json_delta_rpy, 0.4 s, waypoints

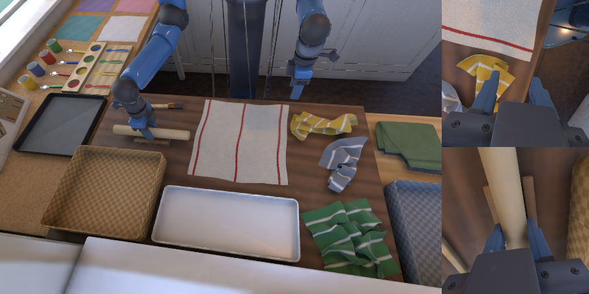R 447 -318 859, 0 0 -100, 100 -1 0, 36. L 281 203 951, 0 0 -100, -100 -1 0, 49. Base. Camera 858 51 1540, -47 -12 -87, -13 99 -6

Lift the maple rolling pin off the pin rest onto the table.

{"right": {"position": {"x": 0.4, "y": -0.1, "z": 35.8}, "rotation": {"roll": -0.1, "pitch": 0.0, "yaw": -0.1}, "grip": 0.00}, "left": {"position": {"x": -0.3, "y": 0.2, "z": 0.1}}}
